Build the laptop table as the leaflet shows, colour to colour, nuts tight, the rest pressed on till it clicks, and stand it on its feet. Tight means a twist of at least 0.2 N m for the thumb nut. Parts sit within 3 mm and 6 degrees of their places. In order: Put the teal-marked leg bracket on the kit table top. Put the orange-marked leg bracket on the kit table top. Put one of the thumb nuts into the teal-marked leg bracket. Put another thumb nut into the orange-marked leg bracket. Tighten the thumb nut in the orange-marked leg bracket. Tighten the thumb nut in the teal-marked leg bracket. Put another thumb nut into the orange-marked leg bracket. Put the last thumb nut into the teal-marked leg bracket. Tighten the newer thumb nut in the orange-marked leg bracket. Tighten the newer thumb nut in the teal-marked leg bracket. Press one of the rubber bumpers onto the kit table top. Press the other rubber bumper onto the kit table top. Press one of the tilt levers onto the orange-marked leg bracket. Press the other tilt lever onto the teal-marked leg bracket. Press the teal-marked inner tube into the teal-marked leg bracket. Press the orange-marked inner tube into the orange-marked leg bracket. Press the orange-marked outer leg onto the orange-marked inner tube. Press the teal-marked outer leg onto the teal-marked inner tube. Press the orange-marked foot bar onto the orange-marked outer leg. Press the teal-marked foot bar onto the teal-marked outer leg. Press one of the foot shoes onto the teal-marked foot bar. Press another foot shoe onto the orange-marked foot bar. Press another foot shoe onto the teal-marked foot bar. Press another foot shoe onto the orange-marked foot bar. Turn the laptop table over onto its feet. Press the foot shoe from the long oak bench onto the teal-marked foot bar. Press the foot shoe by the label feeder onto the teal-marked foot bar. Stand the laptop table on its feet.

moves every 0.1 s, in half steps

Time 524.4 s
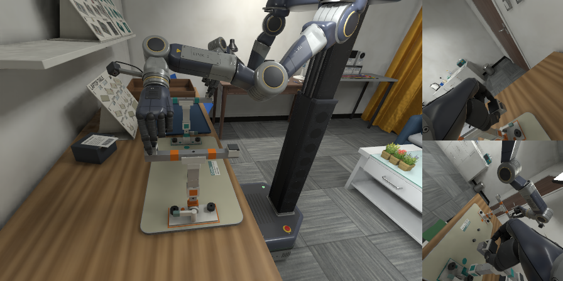C530 R503563452471593476517481403011t515528624i515564625m507545563r490543556l478542551e555565530 L468563343503598482487519597012t514472624i515435625m507455562r490457556l478458551e541532384

R503502495516500504500 L505500496517500503500
R503502495520500504500 L504502493521500503500
R503502495519500503500 L504502493519500503500
R505502496517500503500 L504502497517500503500
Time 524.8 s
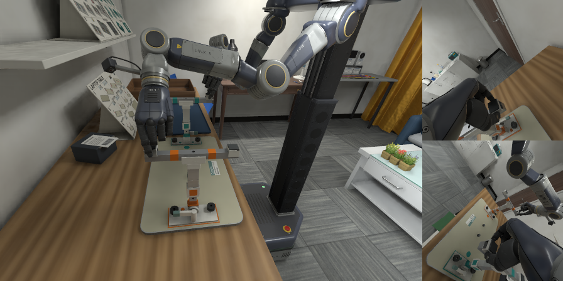C530 R502564451468594490518495402011t515528624i515564625m507545563r490543556l478542551e549563529 L468564342501600496486504599012t514472624i515436625m507455562r490457556l478458551e541531383

R503504499514500503500 L503504499512500502500
R502506501 L503506499506500501500
R503506502 L504506500
hold
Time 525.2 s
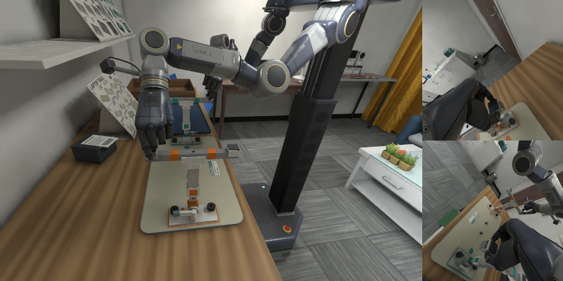C530 R503565451467594494518500402011t515528624i515564625m507545563r490543556l478542551e547562529 L468565342500600501486499599012t514472624i515436625m507455562r490457556l478458551e541530382

R502500501
L502498501
hold
hold
R503502502 L503502502
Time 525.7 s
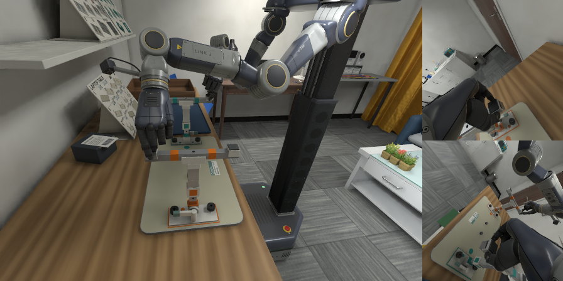C530 R503565451467594494518500402011t515528624i515564625m507545563r490543556l478542551e547562529 L468565342500600501486499599012t514472624i515436625m507455562r490457556l478458551e541531382

R502506501 L503506502
R502510501 L503508499t503480494i503521493
R502510501 L503510499
R500508500
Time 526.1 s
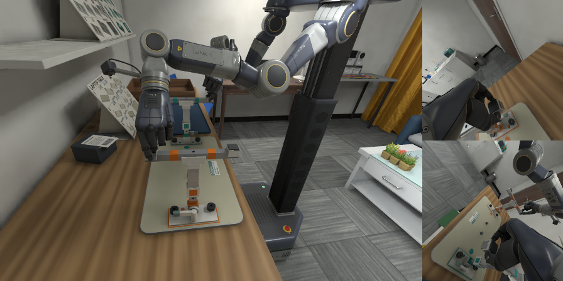C530 R503567451467594494518499402011t514528624i515564625m507545563r490543556l478542551e548562529 L468566342499600500486500599012t514472624i515436625m507455562r490457556l478458551e541531383

hold
R500502500 L504504500
R500496500 L504498500
R500494500 L504496500
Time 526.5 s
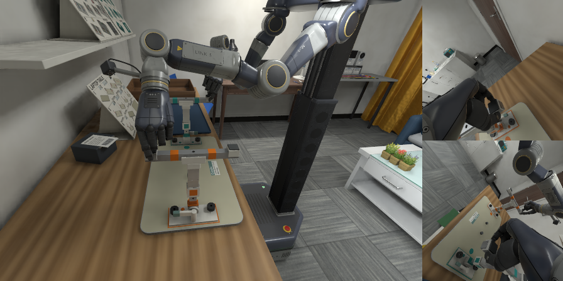C530 R503566451467594494518500402011t515528624i515564625m507545563r490543556l478542551e547562529 L468566342500600500486500599012t514472624i515436625m507455562r490457556l478458551e541531383

R502492501 L503492502
R503492502500500500500
hold
hold
Lt503481494i503515495m500500501
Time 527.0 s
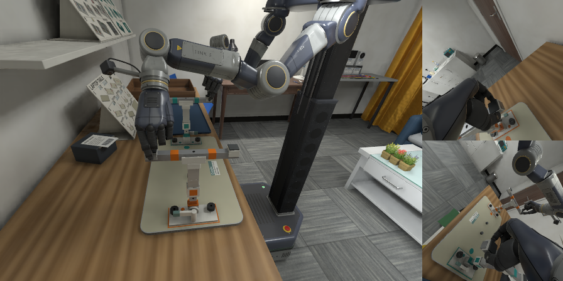C530 R502566451468595494518500402011t515528624i515564625m507545563r490543556l478542551e547562529 L468566342500600501486499599012t514473624i515436625m507455562r490457556l478458551e541531382

Lt502492499i501502500m500504509r500501502l501501501
Lt501514503i501485502m498495539r500507523l503507512
Lt499531501i503466500m497460558r498485557l503502538
Lt499536498i504467499m496437548r495444562l497471554
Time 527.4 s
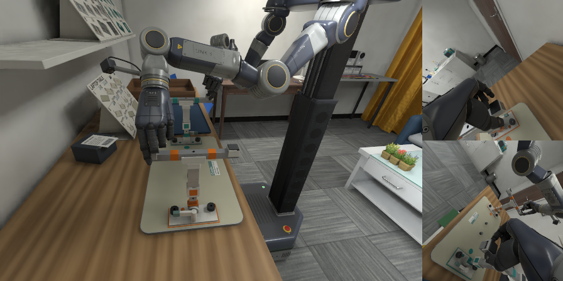C530 R503565451467594494518500402011t515528624i515564625m507545563r490543556l478542551e547562529 L469565342500600500486500599053t514493627i517412627m503439613r489457600l483465579e541531382

Lt500526496i505478497m499452521r497436539l488436538
Lm501471505r500458509
R500500500 Li501496499m501488500r502485499l499468496
Li500498500r501490498l501489495
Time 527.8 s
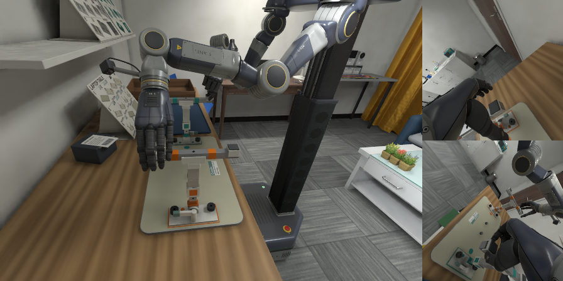C530 R502565451468594494518500402011t515528624i515564625m507545563r490543556l478542551e546562529 L468566342500600501486499599096t515512623i521397625m504396626r488400623l472401605e541531382

Rt500518495i503484496 Ll501494497
Rt500516496i502487497m500499502 Li500498499l500495497
Rt500502501i501502501m499497518r501494506l501499501
Rt500479503i501519502m498514548r500497534l503492519
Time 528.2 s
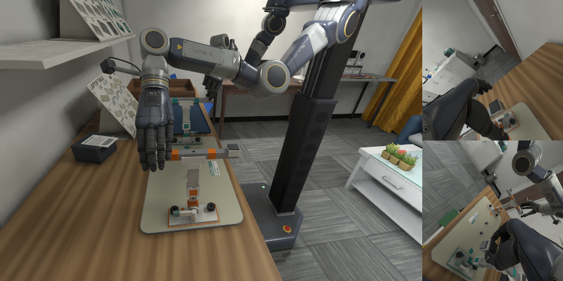C530 R503565451468594494518500402011t514528624i516566626m507543568r490541557l478542551e547562529 L469565342500600500486500599096t515512623i521395624m504393626r488393622l472398603e541531382

Rt499468501i504536500m496547557r497529562l502504546 Li500500501
Rt501465498i501533498m498562539r496560556l495540554 L502498501i500502501
Rt502477496i504518497m500548513r498566527l491566532 Li500501501
Ri503508498m501521502l493556504 Li500499500
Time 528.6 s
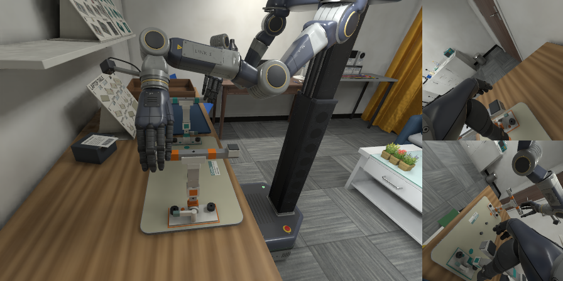C530 R503565451468594494518500402094t515492624i519602625m504599626r487591624l476576610e546562529 L469565342500600501486499599096t515512623i521396625m504393626r488393622l473398604e541531382

Rm500507500r501516498l496527494
Rl500508496
Rm500502499l500504498
Rt499510501i500495501m500496499r500495500l500498501 Lt500489502i500504502m500505500r500505500l500505503
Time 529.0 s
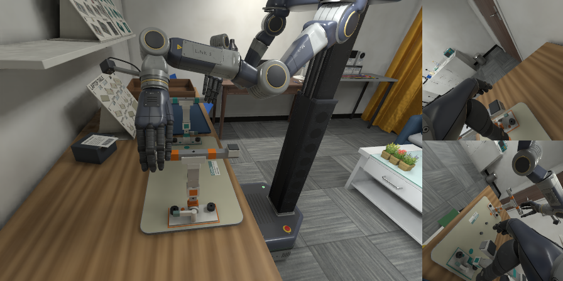C530 R503565451468594494518500402096t516488623i521606624m504606626r488607622l472603603e546562529 L468565342500600501486499599096t515512623i521394624m504393626r488393622l473398604e541531382

R502502501 L503500502
R502504501t500513501i500492501m500491500r500491500l500494503 L503502502t500487501i500508501m500509500r500508500l500508504
Rt500514500i500487500m500487500r500489500l500494503 L502502501t500488500i500512500m500511500r500511500l500512503
Rt500513500i500488500m500487500r500489500l500494503 Lt500489500i500511500m500511500r500511500l500511502
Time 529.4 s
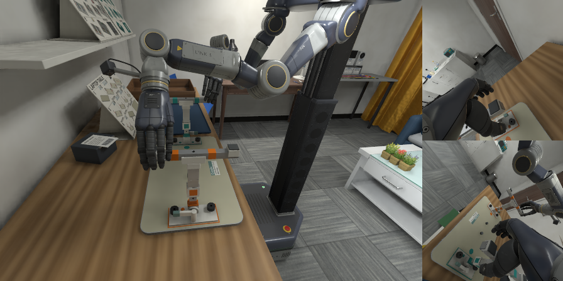C530 R503566451468594494518500402077t515503624i521595626m504596625r488596622l472597606e547562529 L469566342500600501486499599077t515496625i521405626m504404626r488403622l473410609e541531382

Rt500514500i500489500m500488500r500489500l500492503 Lt500487500i500510500m500511500r500511500l500512501
Ri500488500m500488500r500489500l500489502 Lt500486500i500511500m500512500r500512500l500510500
Rt500507500i500488500m500488500r500489500l500489501 Li500511500m500512500r500512500l500504500
Rt500504500i500489500m500489500r500488500l500488500 Lt500498500i500511500m500512500r500512500l500503500
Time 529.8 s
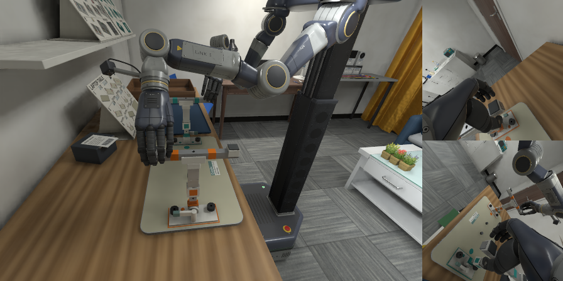C530 R503566451468594494518500402045t515517624i521577626m504578625r488580622l472582609e547562529 L468566342500600501486499599045t515480625i521421626m504421626r488421622l473423609e541531383

Ri500495500m500495500r500495500l500495500 Lt500498500i500505500m500505500r500505500l500502500
Rt500502500i500497500m500496500r500495499l500495500 Li500505500m500505500r500505500
Rt500503500l500497500 Lt500495499i500503499m500502499
Rt500504500i500496500 Lt500500499i500502500m500501500
